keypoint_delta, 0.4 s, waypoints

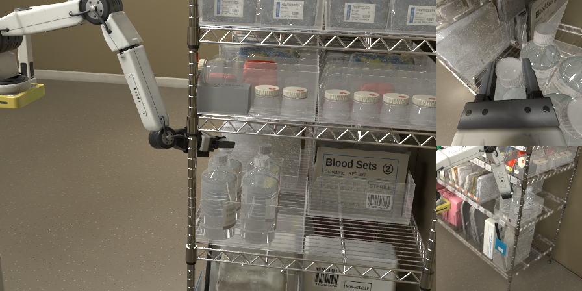R 32 483 1412, 84 21 50, 51 0 -86, 36. Camera 708, 1 33 94, 100 -3 0

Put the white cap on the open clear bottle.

R484505543556500388505500446
